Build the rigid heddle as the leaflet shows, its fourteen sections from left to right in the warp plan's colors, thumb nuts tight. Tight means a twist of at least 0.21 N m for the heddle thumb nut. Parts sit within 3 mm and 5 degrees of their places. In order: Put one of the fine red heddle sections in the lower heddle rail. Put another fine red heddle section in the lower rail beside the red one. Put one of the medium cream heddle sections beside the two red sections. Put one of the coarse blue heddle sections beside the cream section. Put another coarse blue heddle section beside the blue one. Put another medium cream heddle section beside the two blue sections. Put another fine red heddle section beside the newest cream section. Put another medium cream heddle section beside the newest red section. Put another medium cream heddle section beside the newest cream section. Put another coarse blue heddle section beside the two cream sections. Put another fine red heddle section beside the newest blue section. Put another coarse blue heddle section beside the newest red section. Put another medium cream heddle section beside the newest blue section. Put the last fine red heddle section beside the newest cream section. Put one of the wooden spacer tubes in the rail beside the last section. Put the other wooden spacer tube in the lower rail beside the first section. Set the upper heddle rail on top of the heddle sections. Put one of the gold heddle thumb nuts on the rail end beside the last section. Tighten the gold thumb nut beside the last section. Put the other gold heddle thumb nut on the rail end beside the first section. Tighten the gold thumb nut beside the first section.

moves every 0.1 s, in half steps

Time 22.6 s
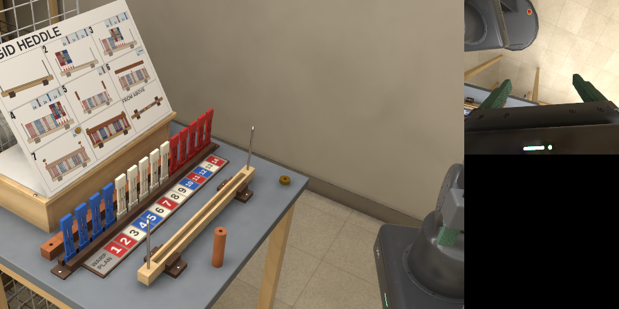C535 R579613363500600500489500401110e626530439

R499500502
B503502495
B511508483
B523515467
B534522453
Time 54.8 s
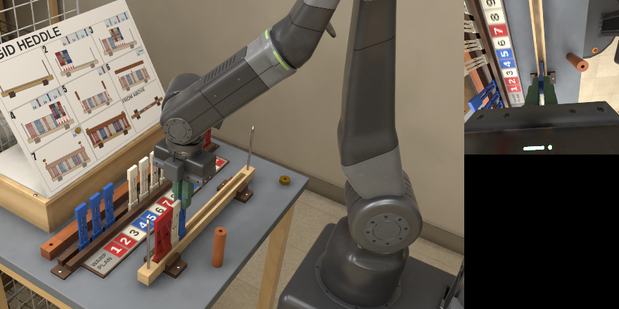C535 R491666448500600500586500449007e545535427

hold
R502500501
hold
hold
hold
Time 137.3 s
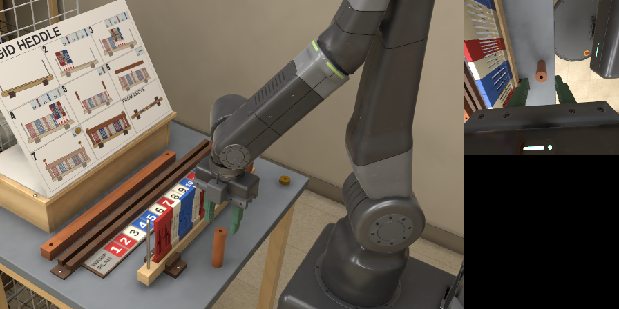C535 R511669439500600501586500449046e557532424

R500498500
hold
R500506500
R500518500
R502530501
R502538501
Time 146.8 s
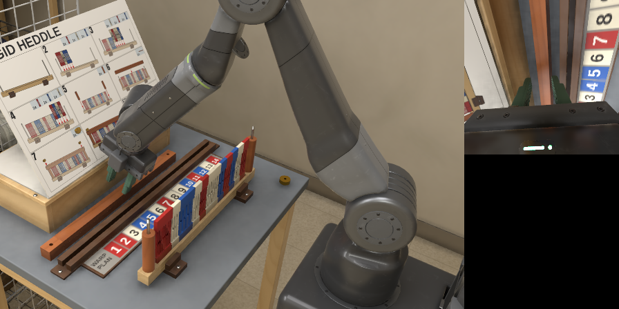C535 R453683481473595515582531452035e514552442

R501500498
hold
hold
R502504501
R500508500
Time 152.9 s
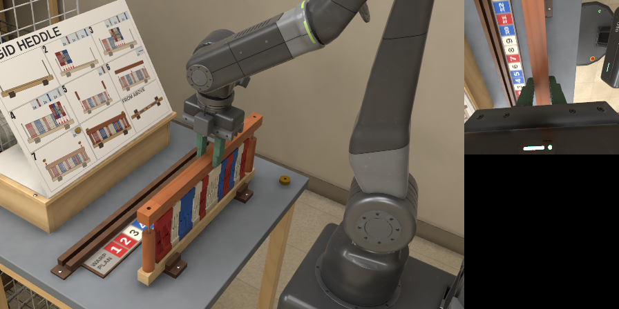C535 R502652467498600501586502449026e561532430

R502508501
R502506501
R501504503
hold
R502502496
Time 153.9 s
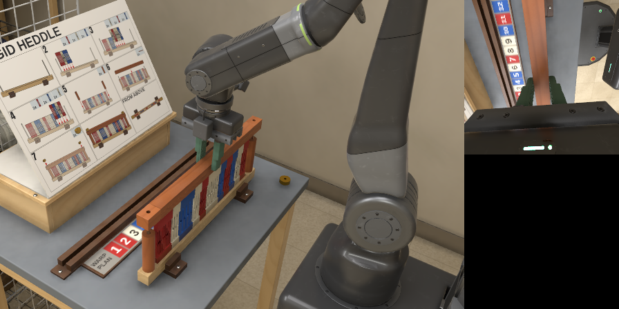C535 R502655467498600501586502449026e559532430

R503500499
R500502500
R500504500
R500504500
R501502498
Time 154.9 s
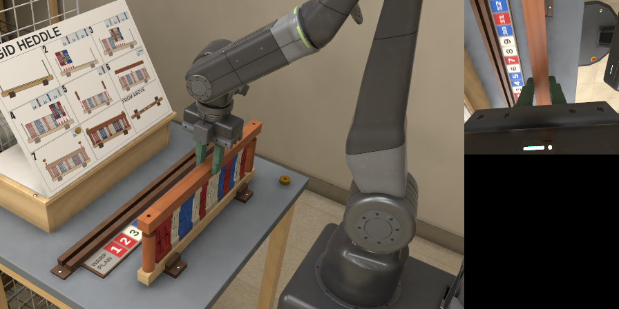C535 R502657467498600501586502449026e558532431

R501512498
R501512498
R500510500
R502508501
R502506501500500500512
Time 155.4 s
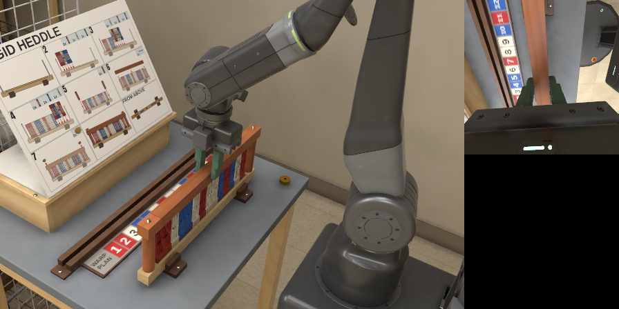C535 R502660467498600501586502449026e555533432

R501504498
R501502498
hold
hold
hold
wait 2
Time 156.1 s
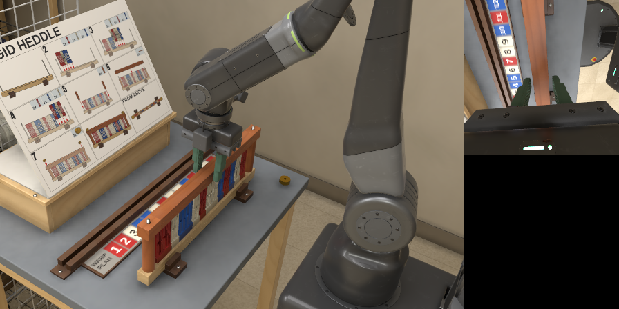C535 R502661467498600501586502449038e554533432

R502480501
R504462502
R515460510
R528470523500500500506
R550480543
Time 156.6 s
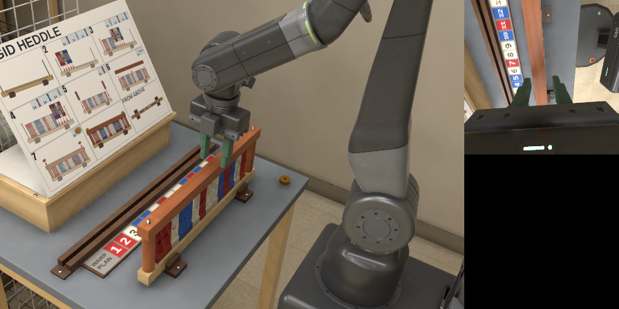C535 R507653470498600501586502449038e562532430

R568488559
R581490570501500498500
R585490572
R585490572
R584490574499500497500
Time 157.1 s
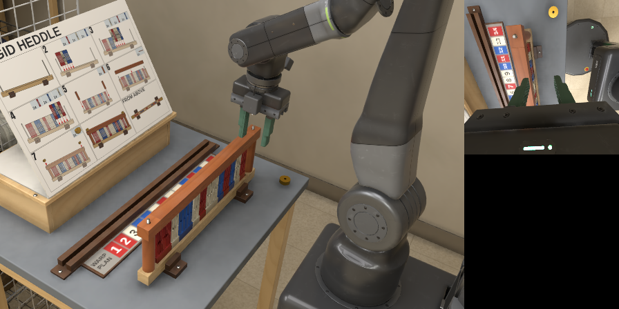C535 R526651487498600500586502449044e569531432

R584492574
R584498574
R579514569
R569536562
R551560546
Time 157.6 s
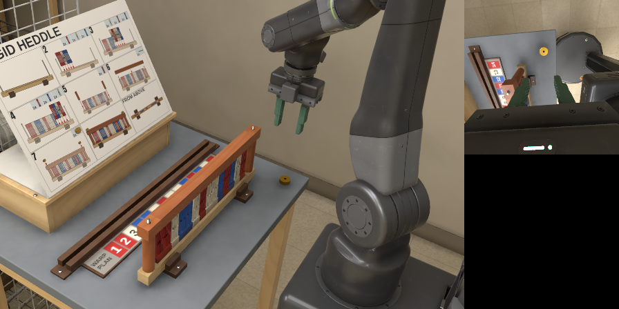C535 R547653506499600499586501449044e568532441

R535578529
R518588514
R506590505
R500590500501500498500
R501586498
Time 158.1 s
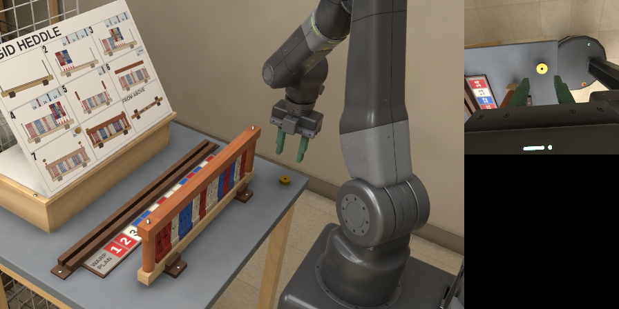C535 R551678510500600499586500449044e558539462

R499572497
R501550498
R501526498
hold
hold
hold
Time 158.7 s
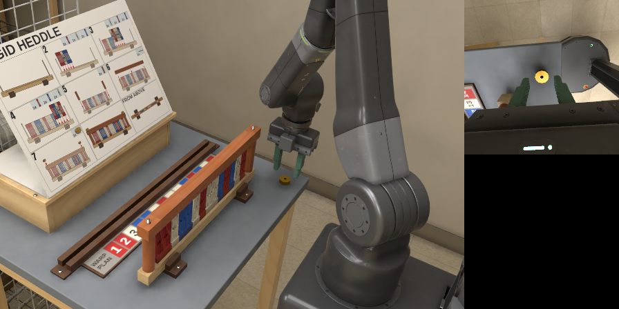C535 R552688510500600500586500449044e553545472

hold
hold
R499498497
hold
R499498497
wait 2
R501514498
R501530498
R501538498
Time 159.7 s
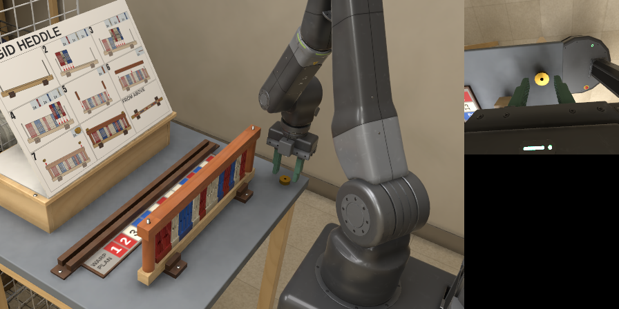C535 R551692510500600500586500449044e551546475

R501532498
R501518498
R499506497
hold
R501498498500500500460
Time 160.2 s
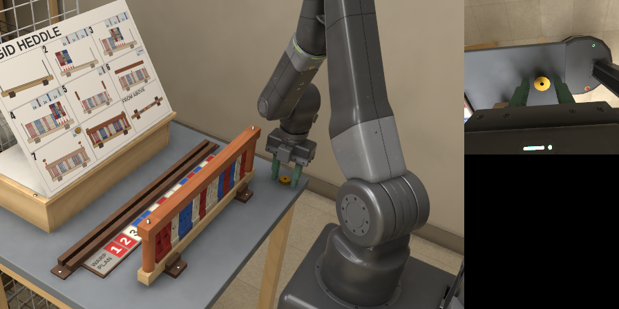C535 R551695510500600500586500449044e549550479

R501498498500500500460
R501498498500500500460
hold
R501500498500500500464
hold
R501496498
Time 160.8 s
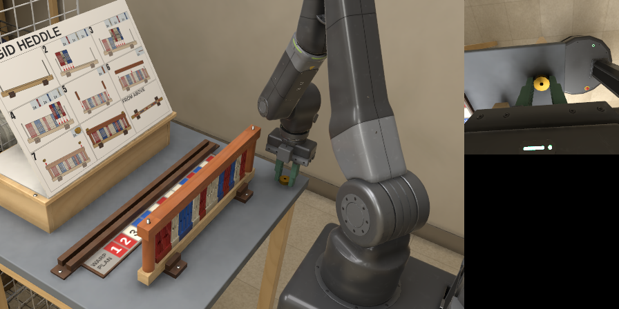C535 R551695510500600499586500449027e549550479

R501480498
R499458497
R499432497
R499410497
R496398498
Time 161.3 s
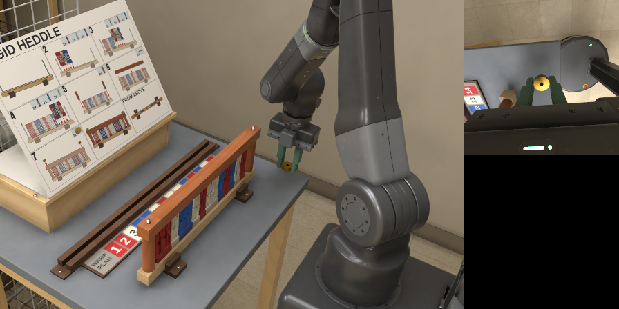C535 R551682510500600500586500449027e556541467

R489396499500498500500
R477400497500494500500
R463406497500490500500
R448422496500488500500
R437440497500488500500
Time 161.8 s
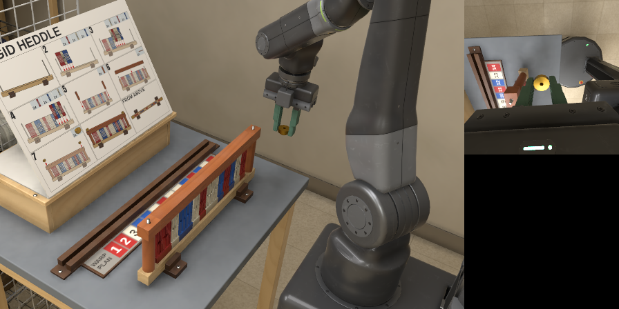C535 R544656509500600500589500455027e564533446

R430466496500490500500
R432486497500494500500
R445500497
R459504497
R479504498
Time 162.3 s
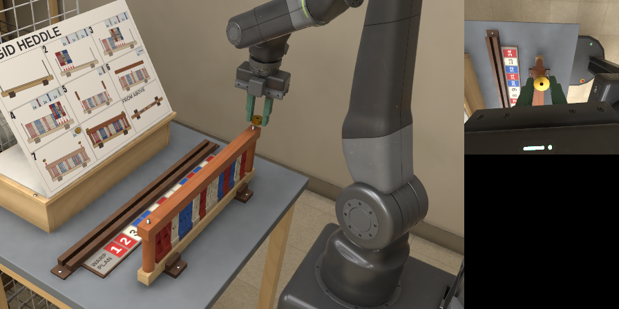C535 R528653509501600500591500459027e560534446

hold
hold
R501498498
hold
R501504498
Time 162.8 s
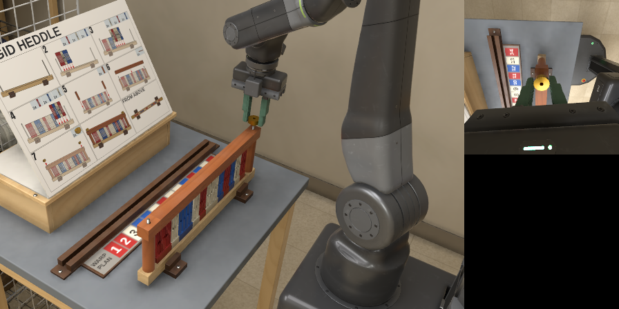C535 R527653509500600500591500459027e559534446

R501508498
R501508498
R501508498
R501508498
R501508498
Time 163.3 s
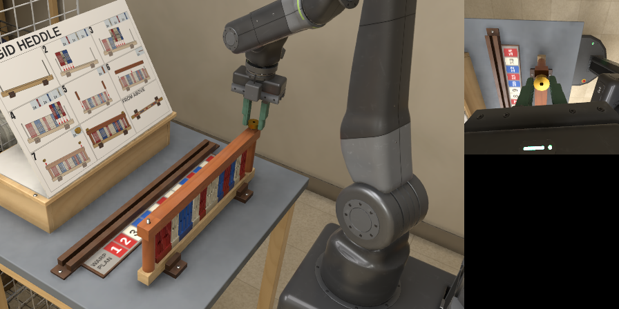C535 R527655509500600500591500459027e558534447

hold
R501498498
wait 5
R501498498500514500500
R501498498499536502500
R501498498499568502500
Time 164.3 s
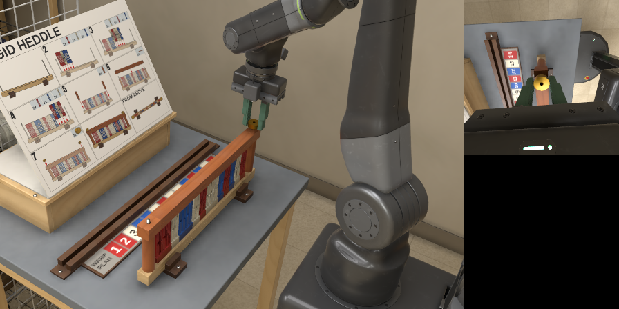C535 R527655509500600500588500452027e558535447

R501498498500596500500
R501498498500610500500
R501498498500612500500
R501498498500612500500
R501498498500612500500
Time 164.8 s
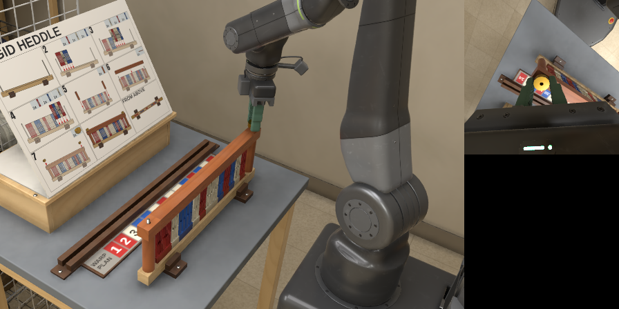C535 R527655509500600500506500400027e558535447

R501498498500612500500
R501498498500614500500
R501498498500614500500
R501498498500612500500
R501498498500612500500
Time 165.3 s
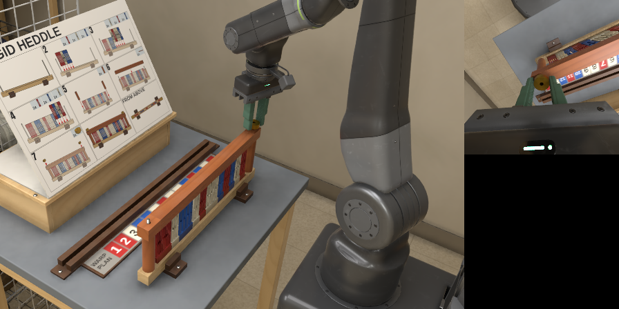C535 R527655509500600500417500445027e558535447

R501498498500612500500
R501498498500612500500
R501498498500612500500
R499498497500614500500
R499498497500614500500
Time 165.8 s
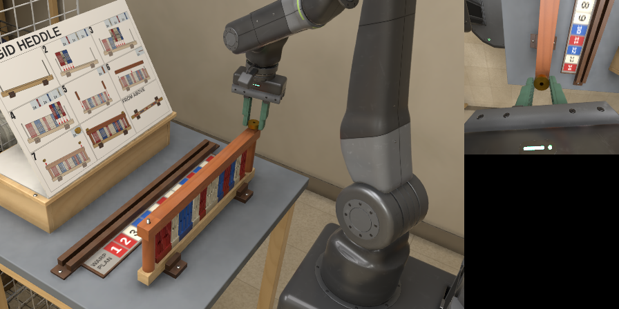C535 R527655509500600500410500545027e558535447

R499498497499612502500
R499498497499612502500
R499498497500612500500
R499498497500612500500
R499498497500614500500
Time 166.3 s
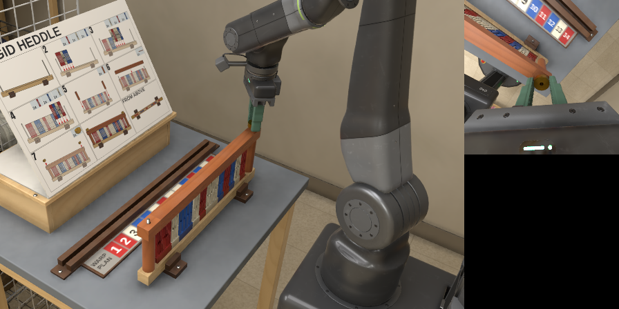C535 R527655509500600500483500598027e558535447

R499498497500606500510
R499498497500572500509
R499498497500534500500
R499498497500512500500
hold
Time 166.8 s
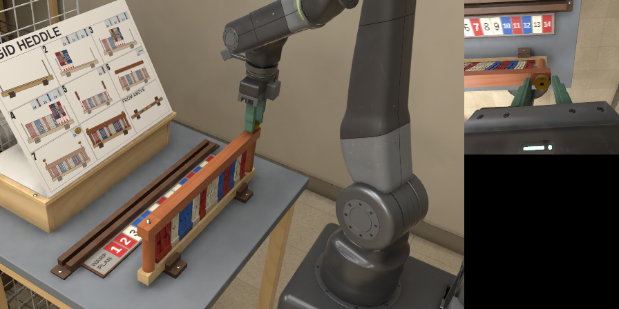C535 R527655509500600500547500588036e558535447

hold
hold
hold
R502502501500484500500
R502506501500464500500
R501506498500432500500
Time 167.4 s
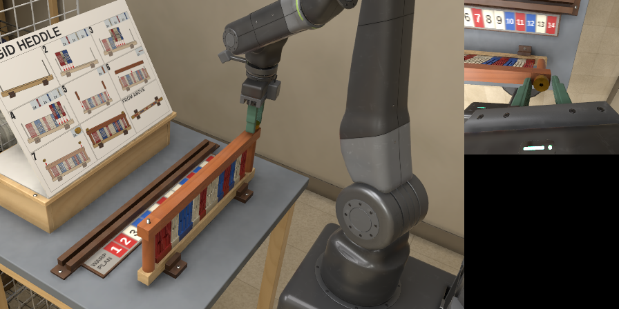C535 R527656509500600500530500595036e558535448

R501502498500406500500
R501500498500392500500
R501498498499390502500
R501498498499390502500
R501498498502390501500
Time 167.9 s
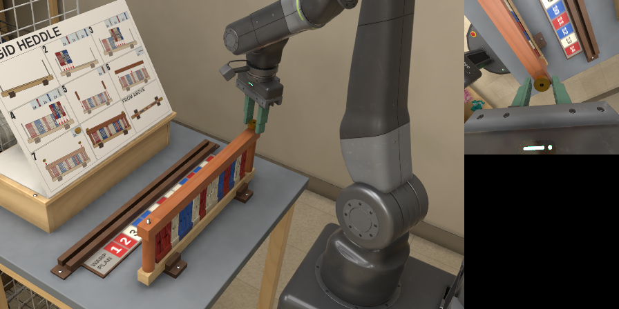C535 R527656509500600500445500583036e558535448

R501500498502390501500
R499500497500390500500
R500500500500390500500
R500498500501390498500
R501498498501390498500
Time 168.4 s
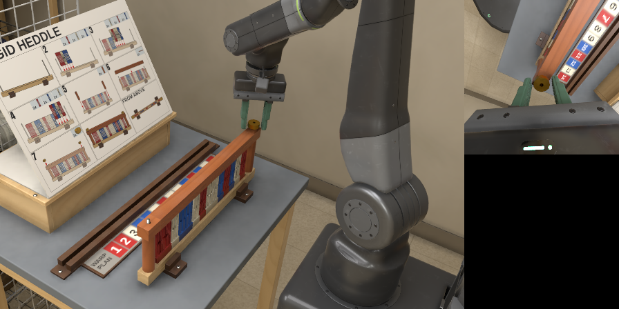C535 R527656509500600500401500486036e558535448

R501498498500390500500
R501500498500390500500
R501500498500390500500
R501500498500390500500
R501498498500392500500
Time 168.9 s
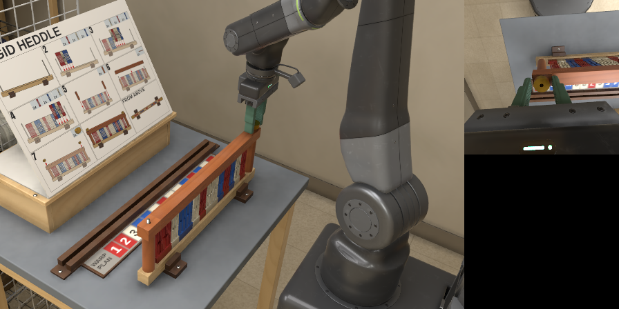C535 R527656509500600500460500408036e558535448

R501498498500390500500
R501498498500390500500
R500500500502390501500
R500500500502390501500
R501500498500390500500
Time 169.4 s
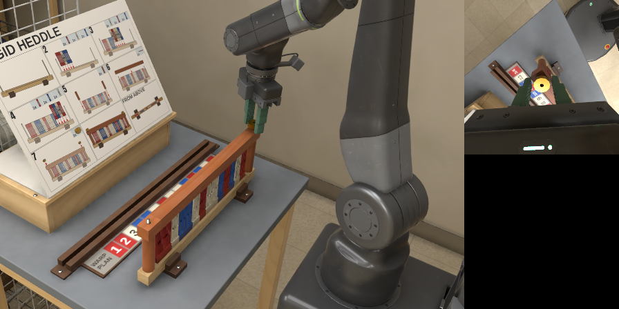C535 R527656509500600500557500418036e558535448

R501498498501390498500
R501498498500390500500
R499498497500390500500
R501500498502390501500
R501500498502398501464
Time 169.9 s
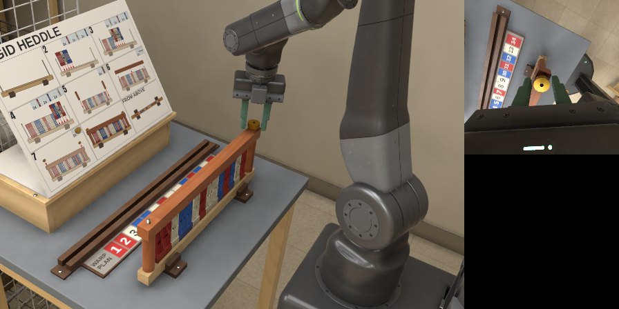C535 R527656509500600500600500506036e558535448

R501498498500430500500
R501498498500466500500
hold
R500500500500498500500
hold
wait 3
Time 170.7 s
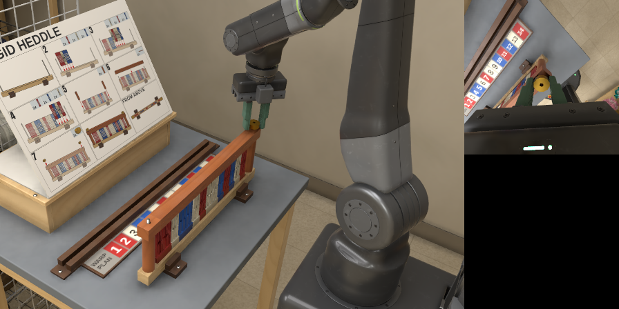C535 R527656509500600500596500529027e558535448

R501500498500544500500
R501500498500586500500
R501500498500604500500
R501500498500604500500
R501500498500604500500
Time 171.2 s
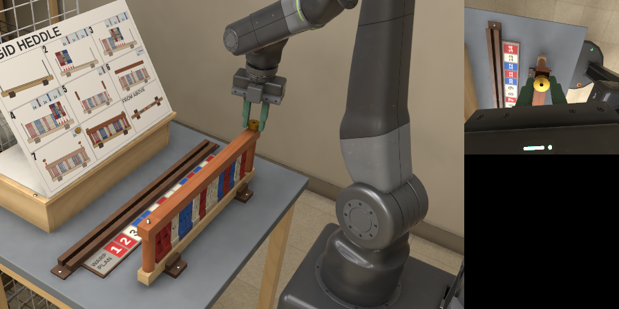C535 R527656509500600500595500470027e558535448

R501500498500604500500
R501500498500606500500
R501500498500606500500
R501500498500604500500
R501500498500604500500
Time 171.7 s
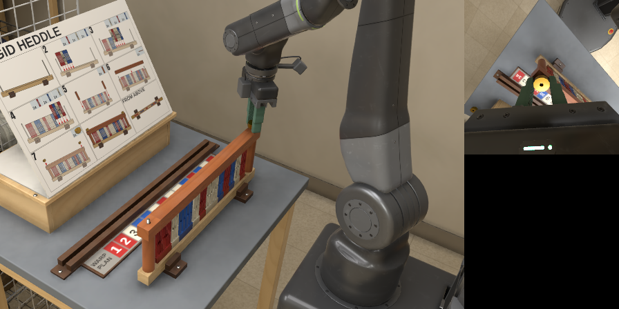C535 R527656509500600500520500402027e558535448

R501500498500606500500
R501500498500606500500
R501500498500604500500
R501500498500604500500
R501500498500606500500
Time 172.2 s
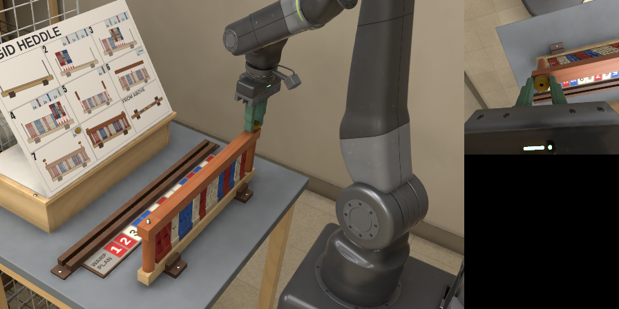C535 R527656509500600500430500428027e557535448

R501500498500606500500
R501500498500604500500
R501500498500604500500
R501498498500606500500
R501498498500606500500
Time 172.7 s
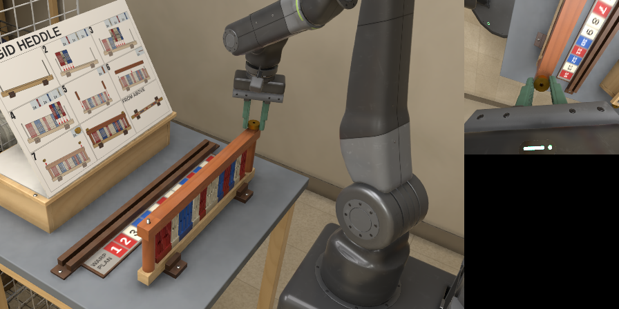C535 R527656509500600500402500518027e557535448

R501498498500604500500
R501498498500604500500
R501498498500604500500
R501498498500606500500
R499498497500606500500
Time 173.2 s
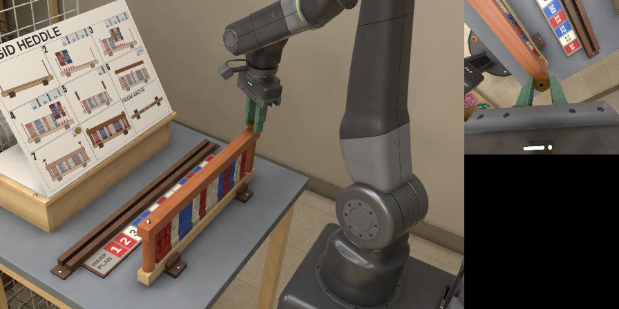C535 R527656509500600500459500591027e557535448

R499498497500604500500
R501498498500604500500
R501498498500598500510
R501498498500568500509
R501498498500532500500
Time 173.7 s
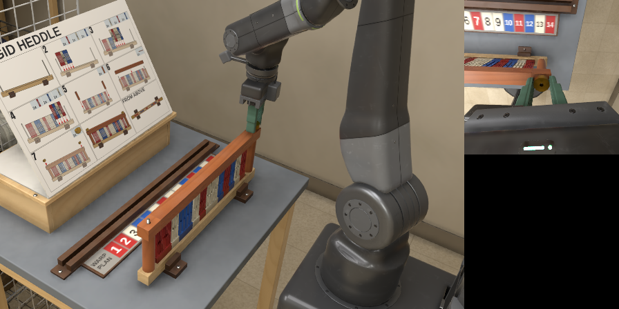C535 R527656509500600500543500590035e558535448

R501498498500512500500
hold
hold
hold
hold
R500500500500456500500
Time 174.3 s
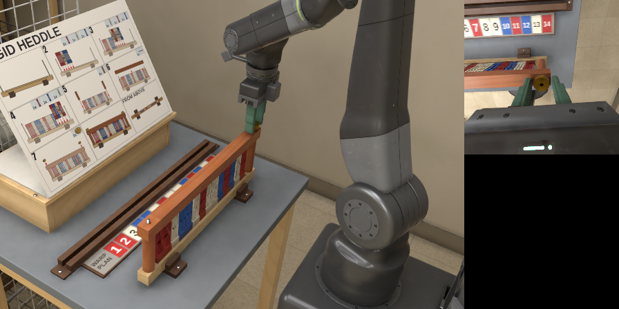C535 R527656509500600500548500588036e558535448

R500500500500412500500
R501500498500396500500
R499498497500396500500
R499498497500396500500
R501498498500394500500
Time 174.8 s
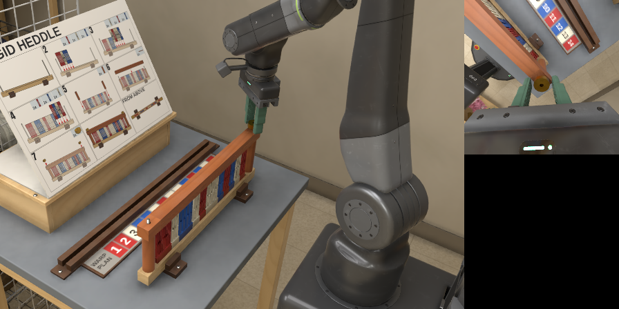C535 R527656509500600500452500588036e557535448

R501500498500394500500
R501500498500396500500
R501500498500396500500
R501498498500396500500
R501498498500396500500
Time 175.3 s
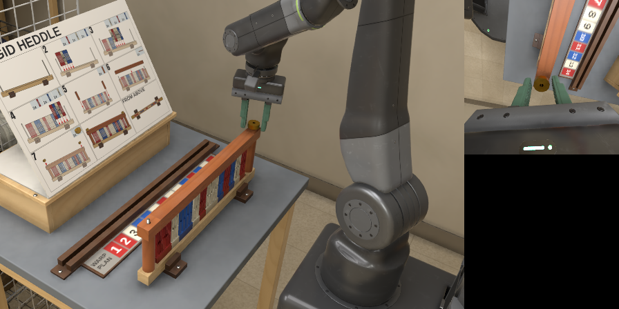C535 R527656509500600500401500510036e557535448

R500500500500394500500
R500500500500394500500
R501500498500396500500
R501498498500396500500
R501498498500396500500
